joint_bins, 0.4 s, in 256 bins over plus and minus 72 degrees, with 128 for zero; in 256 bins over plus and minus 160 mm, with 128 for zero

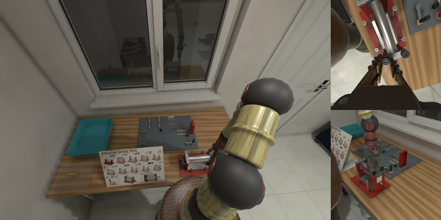R joints 59 9 46 112 0 14 -108, 225 -322 179, 0 1 -100, 75 -66 -1, 22. Torso joints 382. Base. Camera 45 150 1093, 60 -31 -74, -46 -89 0

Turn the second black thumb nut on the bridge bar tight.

128 129 127 128 130 128 201 1 128 128 128 128
